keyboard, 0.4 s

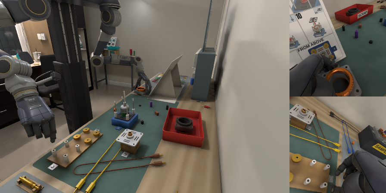R -306 309 387, 0 100 0, 77 1 -64, 11, tips 15 28 124, 15 65 126, 6 43 74, -10 40 66, -22 39 60. L -21 372 1010, -24 91 -35, -82 0 57, 96, tips 15 9 124, 21 -102 125, 4 -102 125, -13 -103 121, -27 -101 104. Base. Camera 1202, 1 39 92, 100 -2 0

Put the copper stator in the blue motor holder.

R> x1 L> x27 thumb 0 -14 0 index 0 14 0 middle 0 14 0 ring 0 14 0 little 0 9 4
